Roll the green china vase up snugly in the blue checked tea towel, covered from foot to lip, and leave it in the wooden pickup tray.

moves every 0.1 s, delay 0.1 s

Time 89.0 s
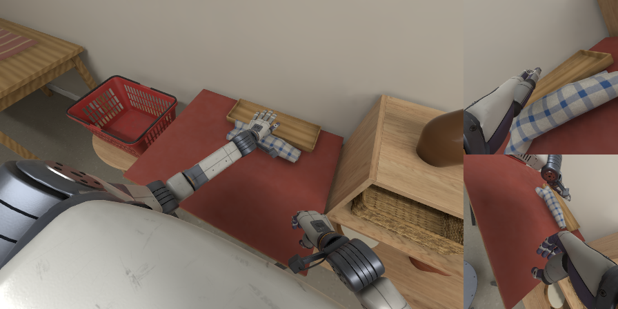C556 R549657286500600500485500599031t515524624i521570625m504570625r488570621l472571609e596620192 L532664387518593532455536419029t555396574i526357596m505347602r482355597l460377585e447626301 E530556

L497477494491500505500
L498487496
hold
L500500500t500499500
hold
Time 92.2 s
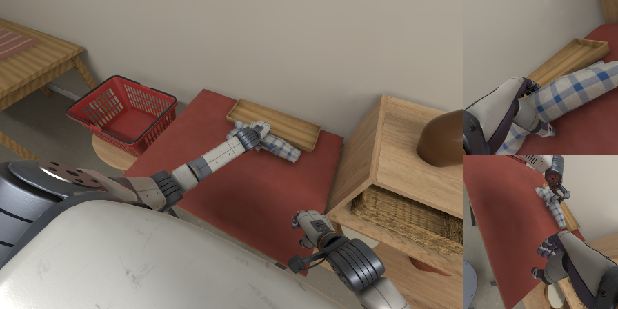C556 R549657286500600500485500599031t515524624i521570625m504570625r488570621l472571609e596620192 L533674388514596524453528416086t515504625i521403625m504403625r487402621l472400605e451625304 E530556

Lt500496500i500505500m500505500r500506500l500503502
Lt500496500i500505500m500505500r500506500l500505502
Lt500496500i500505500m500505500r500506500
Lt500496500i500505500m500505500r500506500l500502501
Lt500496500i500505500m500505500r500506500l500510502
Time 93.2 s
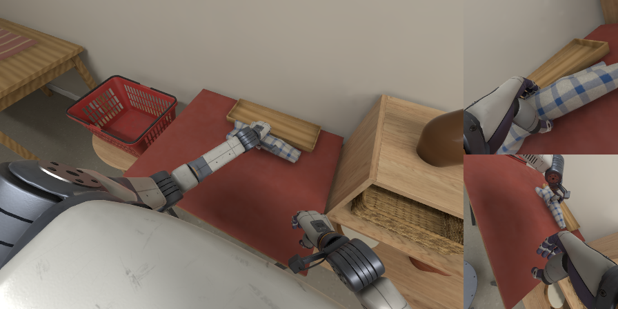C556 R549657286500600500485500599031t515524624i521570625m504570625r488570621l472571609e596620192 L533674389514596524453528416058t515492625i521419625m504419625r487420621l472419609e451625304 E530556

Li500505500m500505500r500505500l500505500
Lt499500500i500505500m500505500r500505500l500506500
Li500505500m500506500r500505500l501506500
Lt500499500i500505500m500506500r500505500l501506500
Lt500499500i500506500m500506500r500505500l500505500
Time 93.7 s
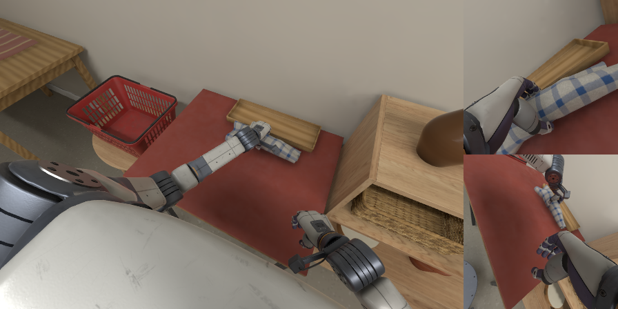C556 R549657286500600500485500599031t515524624i521570625m504570625r488570621l472571609e596620192 L533674389514596525453528416057t515496624i521424626m504424626r487425622l472428609e451625304 E530556

L500501500i500506500m500507499r500505500l500505500
Lt499498500i500507500m500507499r500505500l500505500
Li500507499m500507499r500505500l500505500
L500501500t499497500i500508499m500507499r501506500l501506500
Lm500502499r501506500l501506500
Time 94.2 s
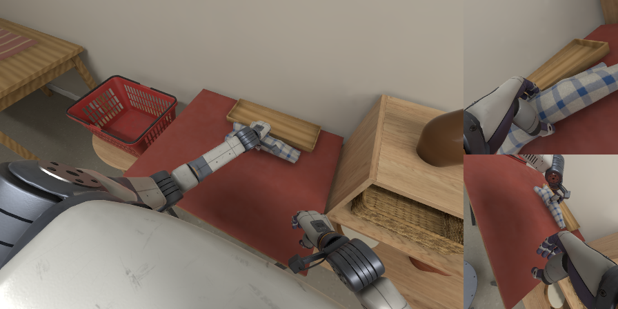C556 R549657286500600500485500599031t515524624i521570625m504570625r488570621l472571609e596620192 L533674389513596525453528416057t516501624i521428626m504429626r487431622l472433609e451625304 E530556

Lt499489501i500506499m500503499l501500500
Lt499477500i500511497m500505498
Lt500465498i499516495m501508497r500506498
Lt500464497i499517495l500502499
L500496500
L500488501m500509497
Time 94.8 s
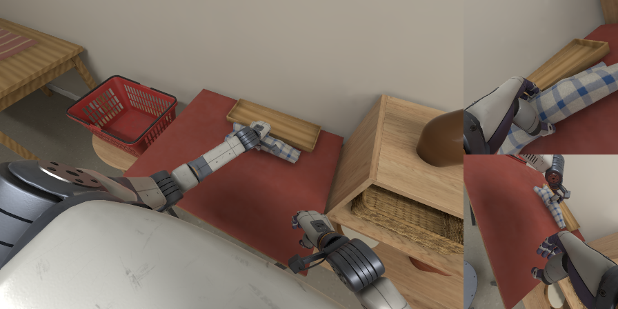C556 R549657286500600500485500599031t515524624i521570625m504570625r488570621l472571609e596620192 L533674389513596524453528416056t517500624i520428626m504429626r487432622l473434609e451625304 E530556

L501473502l500501500
L502457503
L503448505
L504448508e499488519
L509456517500499500500l500501500
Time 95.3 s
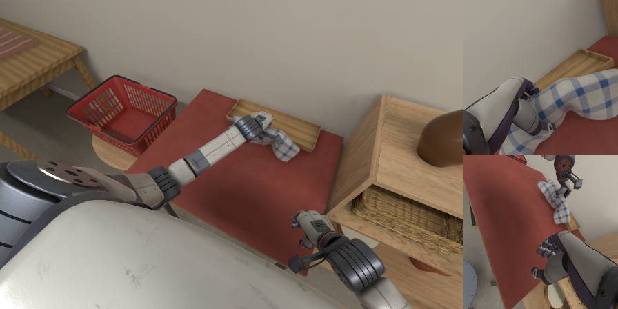C556 R549657286500600500485500599031t515524624i521570625m504570625r488570621l472571609e596620192 L534657390514596525453528416056t518500624i520428626m504430626r487432622l472434609e449622309 E530556

L514467528
L518481536
L521492540500499500500
L521499541
L521500541500499500500
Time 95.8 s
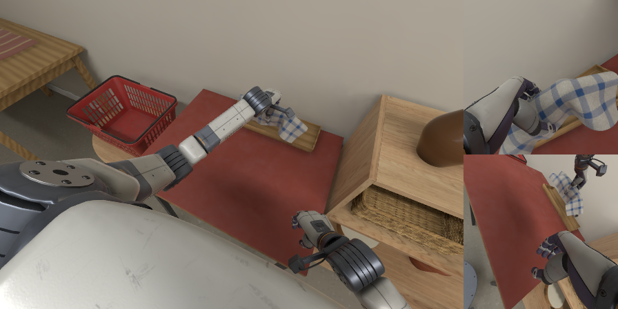C556 R549657286500600500485500599031t515524624i521570625m504570625r488570621l472571609e596620192 L542645406513596524455528415056t518500624i520428626m504430626r487432622l472434609e463612321 E530556

L517500536
L513500525
L507500514
hold
hold
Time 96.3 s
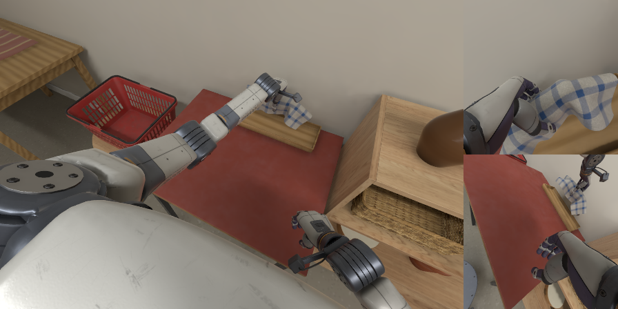C556 R549657286500600500485500599031t515524624i521570625m504570625r488570621l472571609e596620192 L549646420513596524455527415056t518500624i520428626m504430626r487432622l472434609e475602327 E530556

hold
L500499500
hold
hold
hold
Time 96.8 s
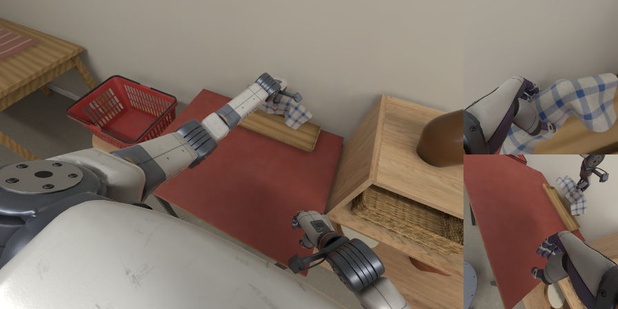C556 R549657286500600500485500599031t515524624i521570625m504570625r488570621l472571609e596620192 L549646420513596524455528415056t518500624i520428626m504430626r487432622l472434609e475602327 E530556

L500505500
L500513501500501500500
L499525501500502500500
L499533501500503501500
L498536498498503501500
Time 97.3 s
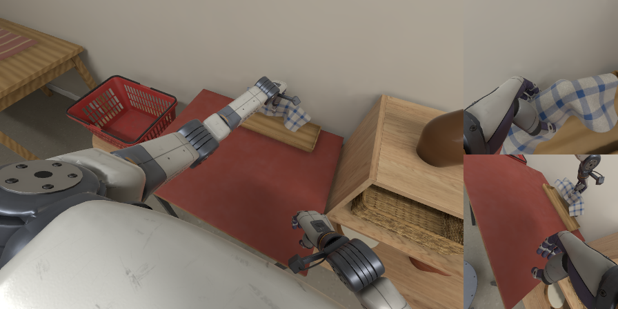C556 R549657286500600500485500599031t515524624i521570625m504570625r488570621l472571609e596620192 L548653420513596524454528416056t518500624i520428626m504430626r487432622l472434609e477601327 E530556

L497532495497503502500
L494526490496502503500
L493522486495501503500
L493519487495500503500
L495516492496500502500
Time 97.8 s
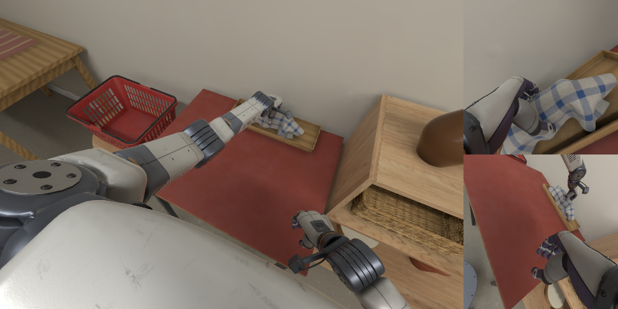C556 R549657286500600500485500599031t515524624i521570625m504570625r488570621l472571609e596620192 L546668416510598517450520416056t518500624i520428626m504429626r487432622l472435609e479602326 E530556

L498512495
L500507498
L500502499
hold
L499500500
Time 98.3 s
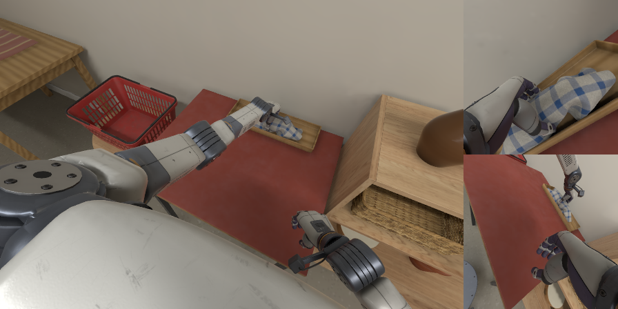C556 R549657286500600500485500599031t515524624i521570625m504570625r488570621l472571609e596620192 L545672414509598515449518416056t518500624i520428626m504429626r487432622l472435609e480602325 E530556

hold
hold
hold
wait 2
Lt499469498i500514497m500506498r501502499l500497501
Lt498482500i500499500m500494500r501490500l500487502
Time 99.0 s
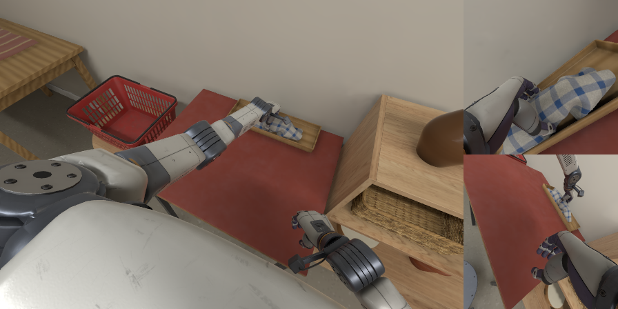C556 R549657286500600500485500599031t515524624i521570625m504570625r488570621l472571609e596620192 L545673414509598515449518416056t518500624i520428626m504429626r487432622l472434609e480601326 E530556

Lt497496501i501484500m500482500r500479500l499479500
Lt498502500i501481499m500481499r500482500l500477497
Lt499506500i500483499m500485499r500485499
Li500493499m500494499r500493499l501493498
Li500499500m500498500
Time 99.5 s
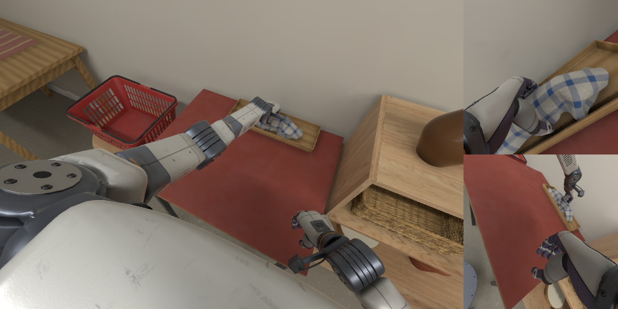C556 R549657286500600500485500599031t515524624i521570625m504570625r488570621l472571609e596620192 L545672414509598515449518416078t515499625i521406625m504407625r487407622l472406608e480601326 E530556

hold
L500497500i500501500
L500492499
L499482499
L498473498
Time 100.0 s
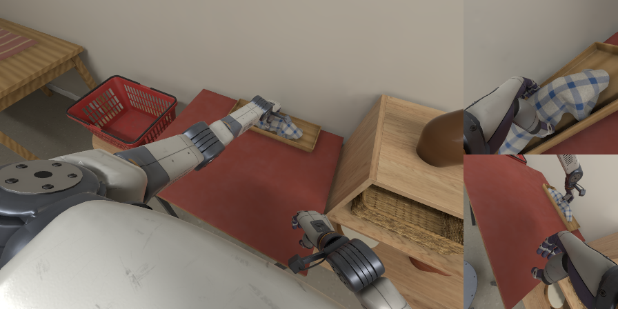C556 R549657286500600500485500599031t515524624i521570625m504570625r488570621l472571609e596620192 L545669414509598515449517416078t515500625i521407625m504407625r487406622l473406608e477603325 E530556

L496466496
L491466490500499500500e470512498
L482472482501499499500
L473480474502499499500
L466485469502499499500
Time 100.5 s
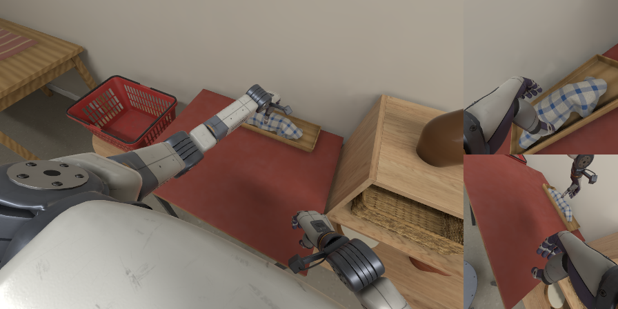C556 R549657286500600500485500599031t515524624i521570625m504570625r488570621l472571609e596620192 L540655409509598516450519415078t515500625i521407625m504407625r487406622l473406608e465609324 E530556

L464487466503498498500
L464488466503498498500
L464489466502499499500
L464489468502499499500
L465489468502498498500
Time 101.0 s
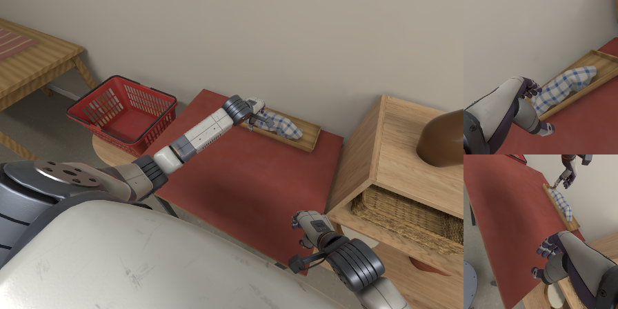C556 R549657286500600500485500599031t515524624i521570625m504570625r488570621l472571609e596620192 L522648392511597522453524415078t515500625i521407625m504407625r487406622l473406608e441619312 E530556

L469491472
L477493479501499499500
L488496489
hold
hold
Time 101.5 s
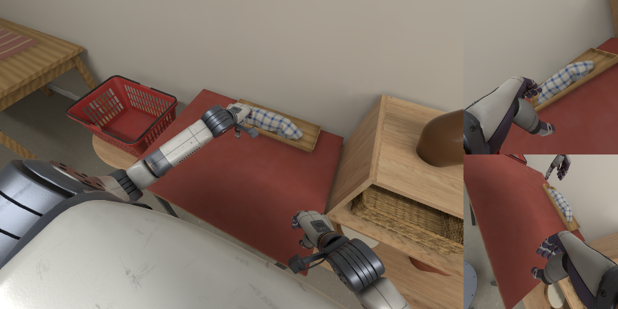C556 R549657286500600500485500599031t515524624i521570625m504570625r488570621l472571609e596620192 L510644381513596524456528415078t515500625i521407625m504407625r487406622l473406608e426621302 E530556

hold
hold
hold
hold
hold
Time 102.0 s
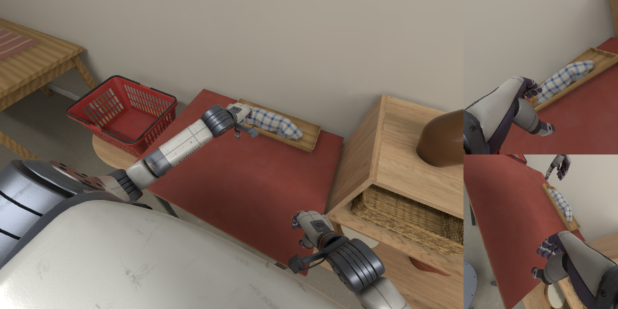C556 R549657286500600500485500599031t515524624i521570625m504570625r488570621l472571609e596620192 L510644381513596524456527415078t515500625i521407625m504407625r487406622l473406608e426621303 E530556

hold
hold
hold
hold
hold
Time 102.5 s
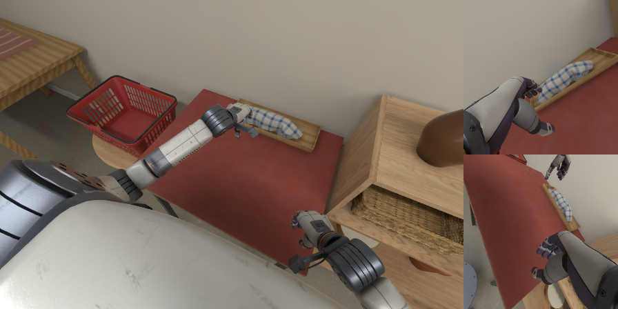C556 R549657286500600500485500599031t515524624i521570625m504570625r488570621l472571609e596620192 L510644381513596524456527415078t515500625i521407625m504407625r487406622l473406608e426621303 E530556

done
